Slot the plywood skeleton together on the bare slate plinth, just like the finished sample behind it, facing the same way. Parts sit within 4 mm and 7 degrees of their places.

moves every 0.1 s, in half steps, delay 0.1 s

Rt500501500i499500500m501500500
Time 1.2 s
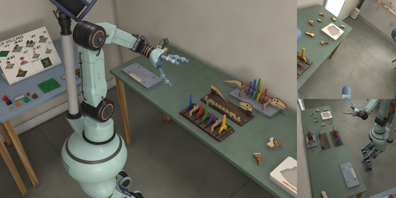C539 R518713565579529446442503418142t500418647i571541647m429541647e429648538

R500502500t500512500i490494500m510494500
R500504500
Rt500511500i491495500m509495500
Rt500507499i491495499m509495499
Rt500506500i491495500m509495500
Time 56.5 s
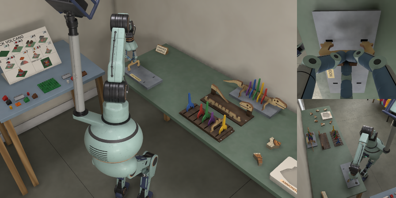C539 R451801728504600493599497514002t500492645i507502646m489506647e446694656

R500510500
R501508498
R500510500
R500512500
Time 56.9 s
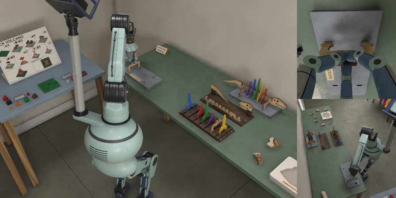C539 R451803728504600493599497514002t500492645i507502646m489506647e446695657

R500510500
R500508500
R500506500t501508496i493497497m512491493
hold
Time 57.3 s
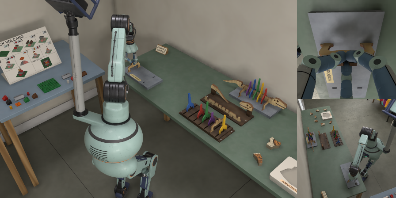C539 R451805728504600493599497514002t500492645i507502646m489506646e446696658

hold
R500502500t501504498i496499498m506496496
Rt500500499i500500499m501500500
Rt500498500i502501500m498501500
Rt500496500i504502500m497502500
Rt500492500i508505500m494503499
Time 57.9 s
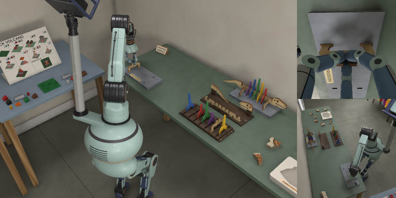C539 R451805728504600493599497514006t500490645i508503646m487507647e446696659

Rt500490501i509506501m493504500
Rt500493501i506505501m497502500
Rt500497501
Rm502499500
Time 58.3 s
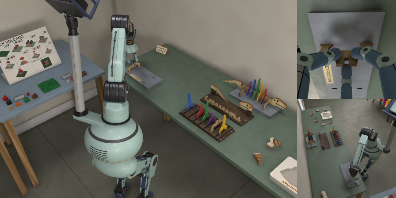C539 R451805728504600493599497514022t500481646i516508647m482511647e446696659

Ri501501500m501499500
hold
hold
R500482500
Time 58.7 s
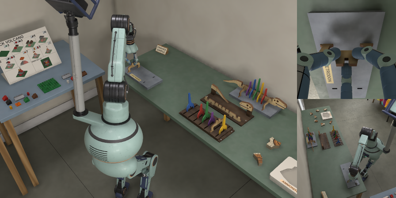C539 R451805728504600493599497514022t500481646i516509647m483510647e446696659

R500462500
R501448498
R504446495
R513458483
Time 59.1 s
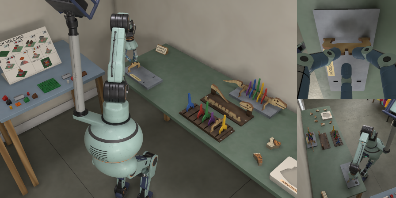C539 R451797728504600494599497514022t500481646i517509647m483510647e446693656

R525478467501502498500
R539488448503502497500
R550490435504500495500
R559490424505500493500
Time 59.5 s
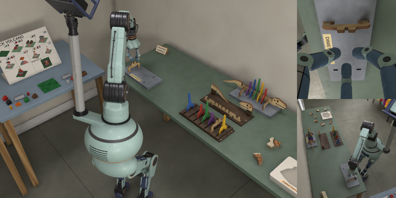C539 R458792719505600495599495514022t500481646i517510647m483510647e447687648

R561492416505500493500
R562492414505500493500
R565490413503502493500
R567490414503502493500
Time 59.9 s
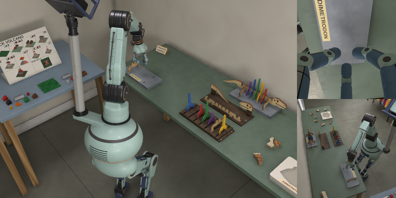C539 R471790701510599500599490513022t500481646i517510647m483510647e449679633

R567490414505500493500
R565490413505500491500
R564490415504502491500
R564490415503502493500
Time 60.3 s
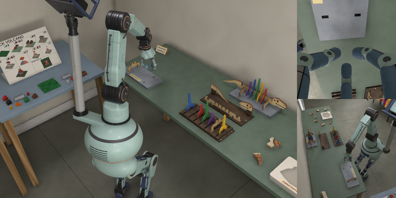C539 R486788683515599504598484512022t500481646i517510647m483510647e448673619

R564490415505500493500
R565490413505500493500
R565490413503500493500
R566490416504502491500
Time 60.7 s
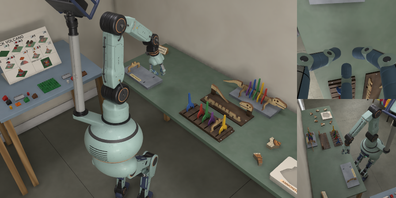C539 R500786664520598508597479511022t500481646i517510647m483510647e443670608

R566490416504502491500
R567492414503500493500
R567492414503500493500
R567490414505502493500
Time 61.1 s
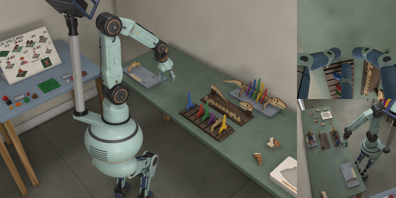C539 R514784646525596511596474510022t500481646i517510647m483510647e439670605

R567490414505502493500
R567492414503500493500
R569492413504500491500
R567490414505502491500
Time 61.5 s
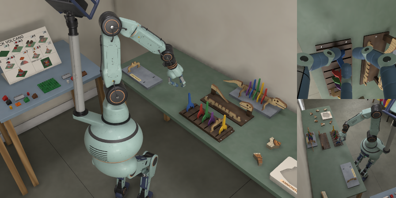C539 R528782627530594515595469508022t500481646i517510647m483510647e440670607

R567490412505502493500
R567492414503502493500
R569492413503500493500
R567492414505500493500
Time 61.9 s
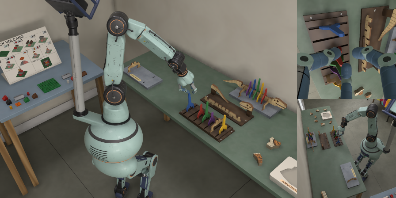C539 R543779608535592519593463506022t500481646i517510647m483510647e449671608

R567492414505502493500
R566490416505502491500
R566492416505502491500
R563498417505502493500
